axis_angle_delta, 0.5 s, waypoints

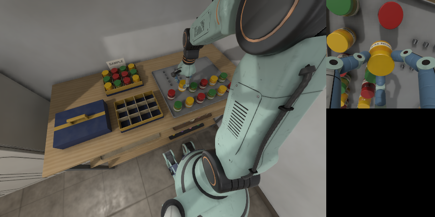R 403 -100 938, 0 0 -100, 96 -27 0, 40, tips 0 -27 146, 25 14 146, -24 14 146. Base. Camera 36 185 1433, 44 -19 -88, -39 -92 0

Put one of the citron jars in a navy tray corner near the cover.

position: 1.4 10.8 2.8; rotation: 0.09 0.90 0.43 0.6; gripper: 2.5; thumb: 0.0 1.3 -0.5; index: -1.8 -1.0 -0.9; middle: 1.9 -1.1 -0.9
base: 0.0 0.0 0.0
